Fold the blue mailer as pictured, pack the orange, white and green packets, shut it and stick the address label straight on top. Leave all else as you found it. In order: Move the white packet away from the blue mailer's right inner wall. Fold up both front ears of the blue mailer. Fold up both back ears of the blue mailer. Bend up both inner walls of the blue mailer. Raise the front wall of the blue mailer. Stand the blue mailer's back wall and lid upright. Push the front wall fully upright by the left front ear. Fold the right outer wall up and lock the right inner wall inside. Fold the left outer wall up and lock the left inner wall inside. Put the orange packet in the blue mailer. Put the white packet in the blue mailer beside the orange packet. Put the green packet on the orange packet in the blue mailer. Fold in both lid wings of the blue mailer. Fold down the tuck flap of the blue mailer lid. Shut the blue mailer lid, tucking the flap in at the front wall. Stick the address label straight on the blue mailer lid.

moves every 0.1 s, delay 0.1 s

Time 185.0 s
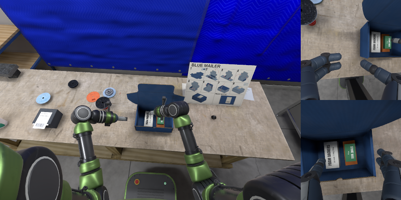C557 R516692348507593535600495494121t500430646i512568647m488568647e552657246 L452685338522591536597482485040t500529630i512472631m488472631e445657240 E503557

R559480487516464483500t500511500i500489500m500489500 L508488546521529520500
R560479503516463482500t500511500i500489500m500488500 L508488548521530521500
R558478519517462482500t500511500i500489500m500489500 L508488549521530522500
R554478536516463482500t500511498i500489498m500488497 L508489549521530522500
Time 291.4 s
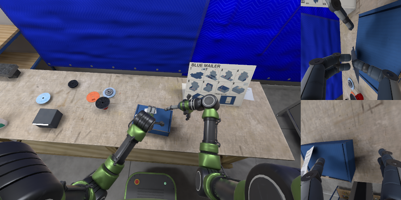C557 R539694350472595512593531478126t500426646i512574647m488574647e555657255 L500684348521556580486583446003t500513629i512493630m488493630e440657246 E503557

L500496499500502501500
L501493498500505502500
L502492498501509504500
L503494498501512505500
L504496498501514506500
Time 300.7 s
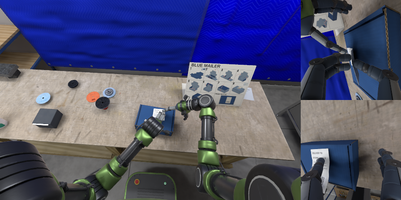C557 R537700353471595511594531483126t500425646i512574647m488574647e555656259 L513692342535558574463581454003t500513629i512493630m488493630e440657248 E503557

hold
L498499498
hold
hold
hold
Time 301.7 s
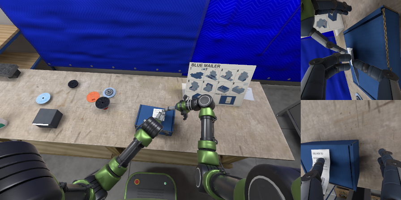C557 R535701353471595511594531483126t500425646i512574647m488574647e555656259 L513692342536558573462581455003t500513629i512493630m488493630e440657247 E503557

R492508501
R496510500 L499500498500502500500
R498512499 L500500499t500501500
R499512499 L500501500
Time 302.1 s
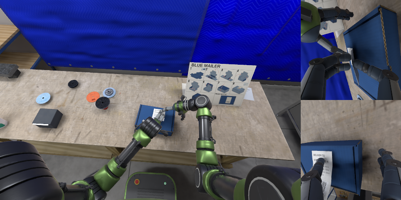C557 R533704354471595511594530483126t500425646i512574647m488574647e555656259 L512692341539557572461581457003t500513629i512493630m488493630e439657246 E503557

R499513499
R500513499
R500515499 Lt500499499
R500515499t500504502
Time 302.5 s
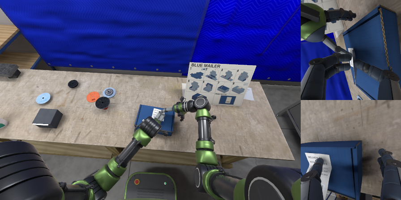C557 R533707354470595511593532484126t500421644i512574647m488574647e555656259 L512692342539558572461581456005t500515629i512493630m488493630e439657247 E503557

R500514499t500507503 Lt500498499
Rt500511505
Rt500514507
Rt500517508 Lt500498499
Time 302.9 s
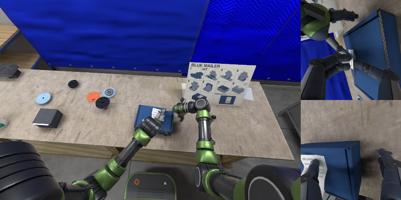C557 R533709354468594512593534484126t500415640i512574647m488574647e555656260 L512692342539558572461581457004t500514629i512493630m488493630e439657247 E503557

Rt500519508
Rt500522509
Rt500523509 Lt500502499i500493500m500493500
Rt500524509 Lt500511499i500486500m500487500
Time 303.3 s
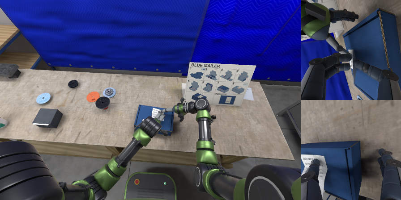C557 R533709354467593512592535484126t500416641i512574647m488574647e555656260 L513692342539558572461581457004t500514629i512493630m488493630e440657247 E503557

Rt500525509 Lt500513499
Rt500527510 Lt500512499m500492500
Rt500527510 Lm500496500
Rt500529510 Lt500504500
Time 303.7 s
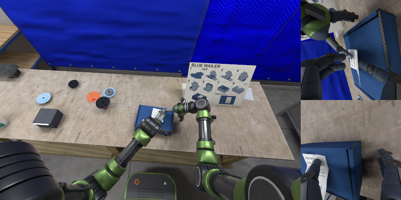C557 R533709355466593512592535484126t500418642i512574647m488574647e555656260 L513692342539557572461581457028t500526628i512480630m488481630e440657247 E503557

Rt500529510
Rt500530509 Lt500500501
Rt500530509 Lt500498501
Rt500531509 Lt500497501
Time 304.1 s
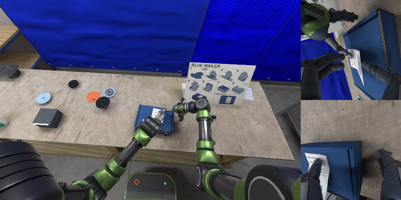C557 R533708355466593512592536484126t500420643i512574647m488574647e555656260 L513692342539557572461581457033t500529628i512479630m488479630e440657247 E503557

Rt500531509
Rt500531509 Lt500497500
Rt500532509
Lt500498500
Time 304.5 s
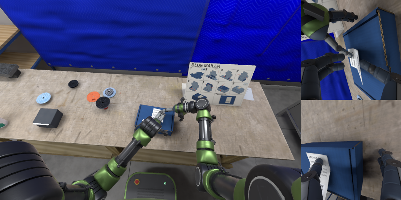C557 R533708355465593513592536484126t500423644i512574647m488574647e555656261 L513692342539557572461581457030t500526629i512479630m488479630e440657248 E503557

Rt500532509 Lt500498500
hold
Rt500532509
Rt500532508
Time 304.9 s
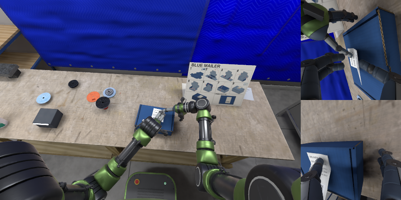C557 R533708355465593513592537484126t500424645i512574647m488574647e555656261 L513692342539557572461581457028t500524629i512479630m488479630e440657248 E503557

hold
Rt500533508 L500499500
L500499499
L500498498
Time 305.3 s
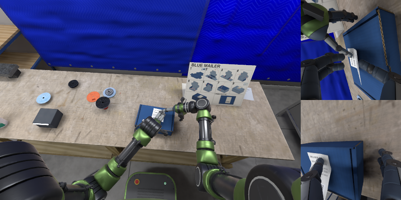C557 R533708355465593513592537485126t500424645i512574647m488574647e555656261 L513692342539557572461581457028t500524630i512479630m488479630e440657248 E503557

L500497496
L500497495
L499496494500500500500t500499499
L499496493
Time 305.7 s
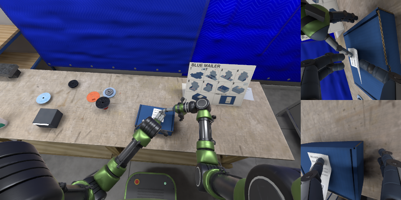C557 R533708355465593513592537485126t500425645i512574647m488574647e555656260 L513691341539557572461581457030t500526631i512479630m488479630e439657247 E503557

L498495492
Lt500497497
hold
Lt500495496
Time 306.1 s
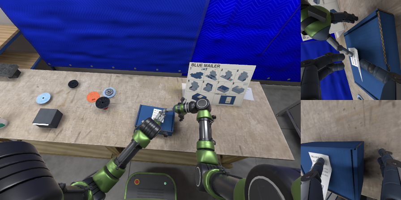C557 R533708354464593513592537486126t500425646i512574647m488574647e555656260 L512691340539557572461582457031t500527632i512479630m488479630e438657246 E503557

hold
L499498496t500494495
Lt500498499
Lt500499501
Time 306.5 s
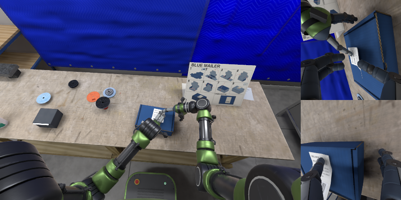C557 R533707355465593513592537485126t500426646i512574647m488574647e555656261 L512690339539557572461581457026t500522627i512479630m488479630e438657246 E503557

Lt500500502
L501501503
Rt500530507 L502502504
hold
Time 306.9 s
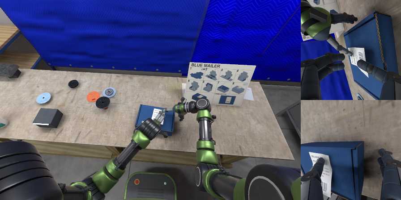C557 R533707355465593513592537485126t500426646i512574647m488574647e555656261 L512690340539557572461581457026t500522629i512479630m488479630e438657246 E503557

hold
hold
hold
R501513498t500529507 L497492494t500506500i500494500m500494500
R501512498 L492485487t500515505i500486505m500485505
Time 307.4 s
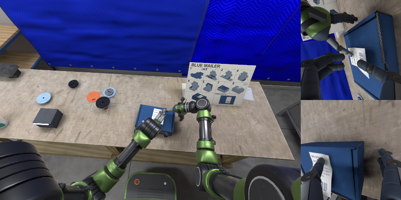C557 R533707355465593513592537485126t500426646i512574647m488574647e555656261 L512690340539557572461581457028t500523629i512478630m488478630e439657247 E503557

R501511498 L486479482t500519514i500482514m500482514
R501510498t500528507 L481479481t500514513
R501509498 L476481484t500508509
R501508498 L472483487t500504503i500496503m500496503
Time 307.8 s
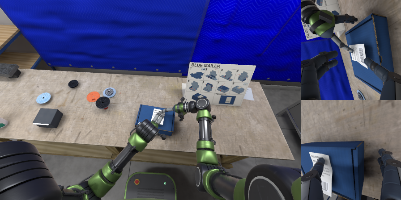C557 R533707355465593513592536484126t500426646i512574647m488574647e555656260 L507684334539557572461581457064t500542643i512460644m488460644e434657242 E503557

R501508499t500527507 L469485489
R501508498 L467486490
R502507498t500525506 L467486490
R502507498t500524506 L469487491
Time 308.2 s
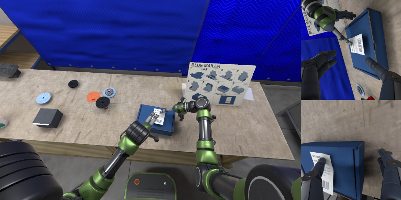C557 R533706355466593512592536484126t500429647i512574647m488574647e555656260 L499680331539557572461581457069t500544644i512458645m488458645e430656236 E503557

R501507498t500522506 L477491493
R501506498t500520505
R501506498t500518505 L495498498
R501506498t500517504
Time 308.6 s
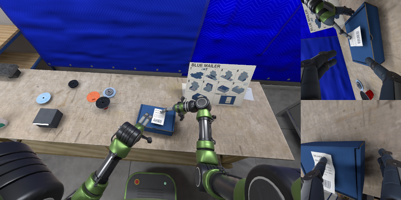C557 R533706355467594512592535484126t500431648i512574647m488574647e555656260 L492677329539557572461581457069t500544644i512458645m488458645e428654230 E503557

R501506498t500515504
Rt500514504
Rt500512503
Rt500511503 L500500500
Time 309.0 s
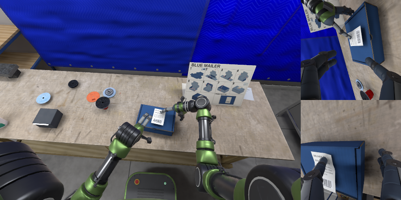C557 R533706355468594512593534484126t500431648i512574647m488574647e555656260 L491677329539557572461581457069t500544644i512458645m488458645e427654230 E503557

Rt500510503
R501506498t500509503
Rt500508503
Rt500507502
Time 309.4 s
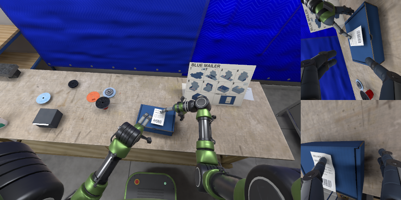C557 R533706355468594512593534484126t500430648i512574647m488574647e555656260 L491677329539557572461581457069t500544644i512458645m488458645e427654230 E503557

Rt500507502 L500500499
Rt500507502 L499499498
Rt500506502
Rt500506502
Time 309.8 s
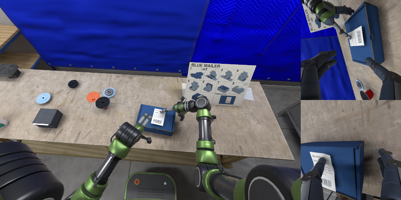C557 R533706354468594512593533484126t500428647i512574647m488574647e555656260 L491676328539557572461581457069t500544644i512458645m488458645e427654229 E503557

Rt500505502 L499500499
Rt500505502
Rt500504502
Rt500504502
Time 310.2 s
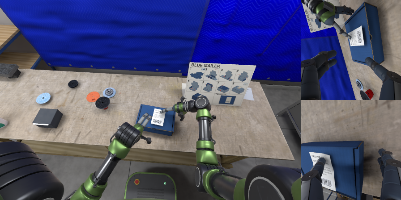C557 R533706354469594512593533483126t500427646i512574647m488574647e555656260 L491676328539557572461581457069t500544644i512458645m488458645e427654229 E503557

Rt500504502
Rt500505502
hold
Rt500506502
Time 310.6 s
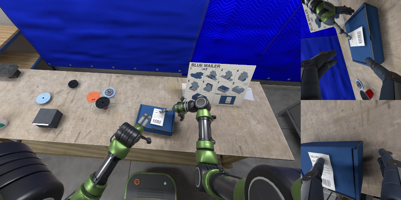C557 R533706354469594511593533483126t500425646i512574647m488574647e555656260 L491677328539557572461581457069t500544644i512458645m488458645e427654229 E503557

hold
R500504499499498498500
R500503500499496498500t500506502
R500503502500495498500
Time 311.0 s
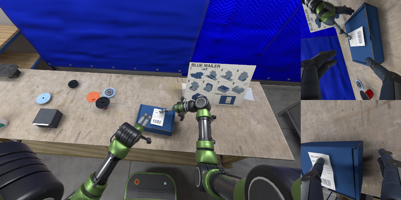C557 R533706354469594511593533484126t500425646i512574647m488574647e555656260 L491677328539557572461581457069t500544644i512458645m488458645e427654229 E503557

R500503502500494497500
R500503502t500505502
hold
R500503499499498498500
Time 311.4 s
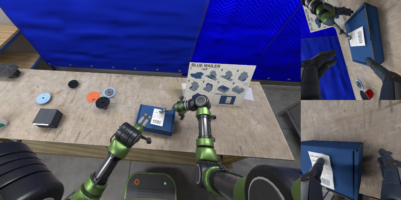C557 R533706355469594510594532489126t500425645i512574647m488574647e555655262 L491677328539557572461581457069t500544644i512458645m488458645e427654229 E503557

hold
hold
hold
R500502498
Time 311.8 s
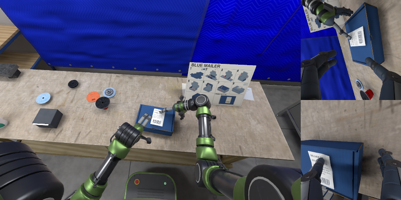C557 R533706355468594509594533490126t500425645i512574647m488574647e555655263 L491677328539557572461581457069t500544644i512458645m488458645e427654229 E503557

R500500498
R500498498
R500496499
R500493499
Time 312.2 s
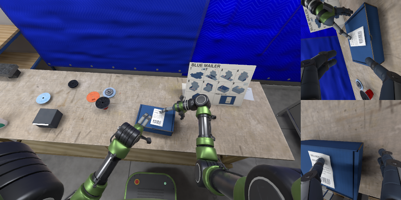C557 R533706355469595509594532490126t500426646i512574647m488574647e555655263 L491677328539557572461581457069t500544644i512458645m488458645e427654229 E503557

R499490496500501498500
R494491485500504499500
R488493474500508499500t500499500
R488496475500508500500t500496499
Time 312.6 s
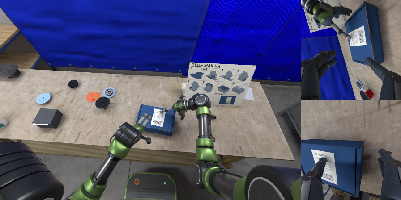C557 R532704352470595509594531487126t500429647i512574647m488574647e554656258 L491677328539557572461581457069t500544644i512458645m488458645e427654228 E503557

R492497483t500496498
hold
hold
Rt500499500
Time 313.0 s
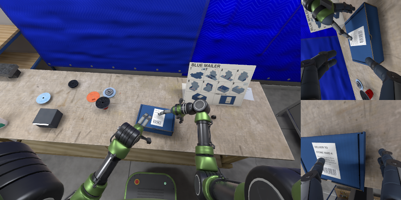C557 R530703349471595511594531483126t500426645i512574647m488574647e554657254 L491677328539557572461581457069t500544644i512458645m488458645e427654229 E503557

R500500499
hold
hold
R499500497
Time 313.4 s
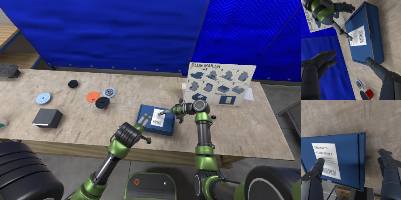C557 R530703348471595511594531482126t500425646i512574647m488574647e554657253 L491677328539557572461581457069t500544644i512458645m488458645e427654229 E503557

hold
hold
hold
R494501511 L488497499
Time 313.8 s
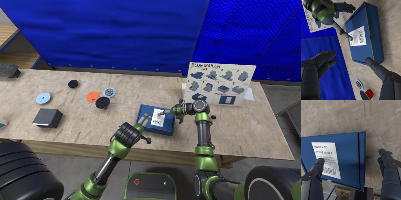C557 R530703348471595511594531482126t500425646i512574647m488574647e554657253 L491677328539557572461581457069t500544644i512458645m488458645e427654229 E503557

R489502521 L476495499
R489506522 L466493499
R492510514 L462492500
R496511506 L461491500
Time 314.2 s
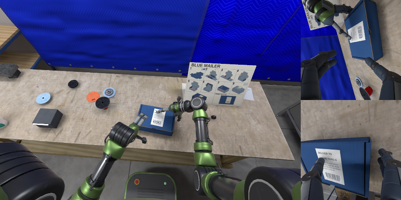C557 R527705354471595511594531483126t500425646i512574647m488574647e554656258 L483675328539558572461581457069t500544644i512458645m488458645e428652223 E503557

R499510501 L461491500
L461491500
R501503498 L461492500
R500496499t500503501 L461492501
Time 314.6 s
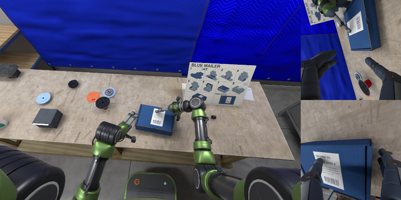C557 R527707355470595511593532483126t500422644i512574647m488574647e554656259 L472673329539557572461581457069t500544644i512458645m488458645e431651218 E503557

R499491496t500504502 L462492501
R495490481t500505502 L472494500
R492494467 L484496499
R492501467t500501500
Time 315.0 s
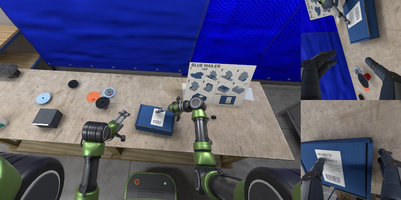C557 R526705350471595511593531482126t500426646i512574647m488574647e553657254 L461671329539557572461581457069t500544644i512458645m488458645e440651214 E503557

R495508477t500499499
R498510490t500498499
R499510497
hold
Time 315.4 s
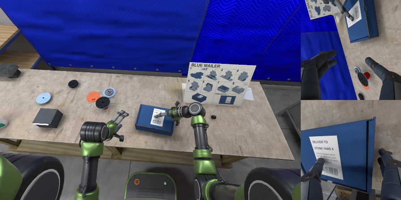C557 R525706346471595511593531483126t500424645i512574647m488574647e553657251 L461670329539557572461581457069t500544644i512458645m488458645e440651215 E503557

R500503499
R500497499t500503502
R499491496t500504502
R496491481t500505503
